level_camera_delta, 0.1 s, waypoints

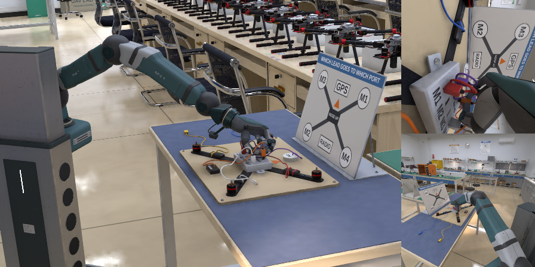R 153 651 1828, 27 62 -74, 95 -6 30, 2, tips 17 34 107, 19 58 109, 6 45 63. Base. Camera 705, -2 30 95, 100 6 0

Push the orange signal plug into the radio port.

R502500503499500501498t502514492i502485491m500500500 B500500500
